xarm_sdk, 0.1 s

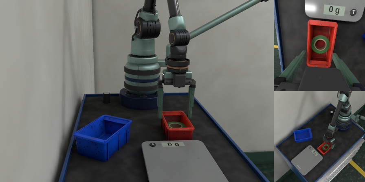R 254 75 53, 0 0 -100, 0 -100 0, 80. Camera 1042 -117 381, -95 9 -30, 9 100 1
arm.set_servo_cartesian([254.3, 75.0, 52.9, 180.0, 0.1, 0.0])
arm.set_gripper_position(850)

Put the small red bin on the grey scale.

arm.set_servo_cartesian([254.3, 75.0, 31.9, 180.0, 0.0, 0.0])
